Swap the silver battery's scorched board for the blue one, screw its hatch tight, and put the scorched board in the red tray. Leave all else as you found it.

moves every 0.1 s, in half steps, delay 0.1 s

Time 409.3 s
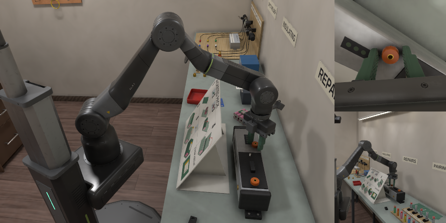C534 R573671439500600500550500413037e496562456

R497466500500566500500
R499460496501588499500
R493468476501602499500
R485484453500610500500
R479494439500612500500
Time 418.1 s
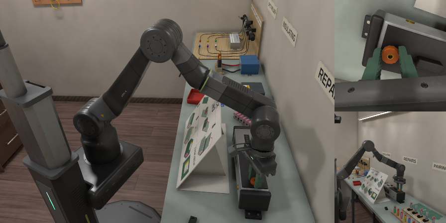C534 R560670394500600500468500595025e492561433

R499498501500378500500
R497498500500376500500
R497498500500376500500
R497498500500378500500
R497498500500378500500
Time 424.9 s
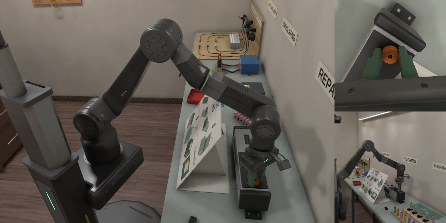C534 R560670394500600500414500450026e492561433

R496500501500376500500
R496500501500376500500
R496500501500378500500
R497500500500378500500
R497500500500378500500
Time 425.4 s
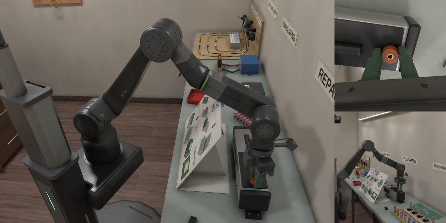C534 R560670394500600500519500402026e491561433

R496500499500378500500
R496500499500378500500
R496500499500378500500
R496500499499378501500
R496500499499376501500
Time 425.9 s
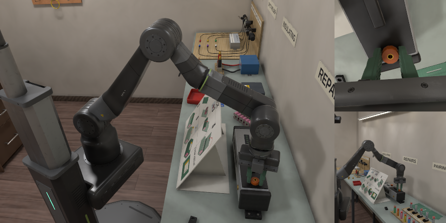C534 R560669394500600500597500474026e491561433

R497500497500376500500
R499500499499378501500
R499500499499386501510
R499500499500428500508
R499500499500472500500
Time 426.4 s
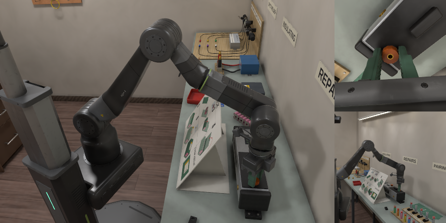C534 R560669394500600500570500572026e491561433

hold
hold
hold
R499496501500510500500
R499498501500550500500
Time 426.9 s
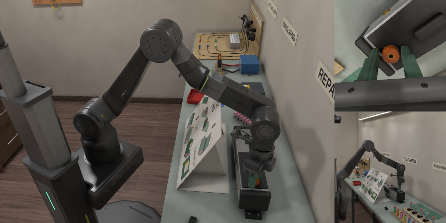C534 R560670394500600500566500575034e491561433

R499498501500594500500
R499498501500618500500
R499498501499622501500
R499500501499622501500
R499500501499622499500
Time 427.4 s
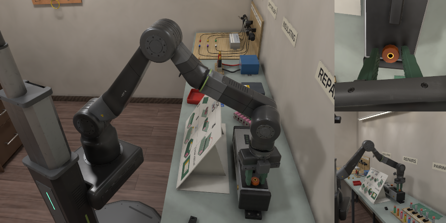C534 R560670394499600500600501494034e491561433

R497498500499622499500
R497498500500622500500
R499498501500624500500
R499500501500624500500
R499498501500622500500
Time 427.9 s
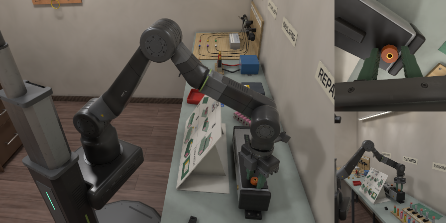C534 R560670394500600500538500407034e491561433

R499498501500622500500
R499498501500622500500
R499500501500622500500
R499500501500622500500
R499498501499622499500
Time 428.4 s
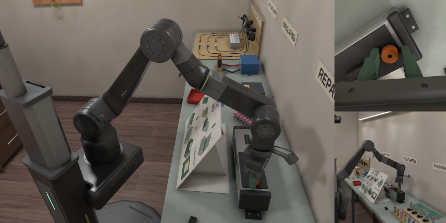C534 R560670394499600500433500425034e492561433

R499498501499622499500
R499498501500622500500
R497500500501624499500
R497498500499624499500
R499498501500622500500
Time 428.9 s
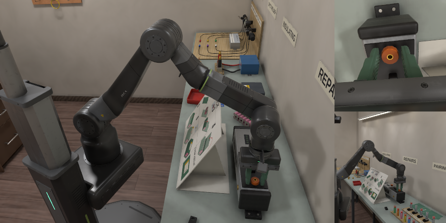C534 R559670394500600500404500528034e491561433

R500498503500614500466
R500500500500572500500
R499498501499528499500
hold
hold
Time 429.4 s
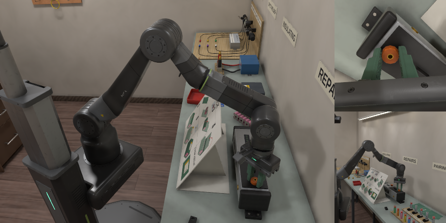C534 R560670394500600500442500581025e491561433

hold
R499498501500450500500
R499498501500400500500
R499498501500378500500
R497498500500378500500
R497498500500378500500
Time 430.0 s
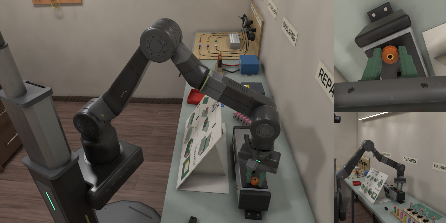C534 R560670394500600500407500536025e491561433

R497498500500378500500
R497498500500376500500
R497498500500376500500
R497498500500378500500
R497498500500378500500
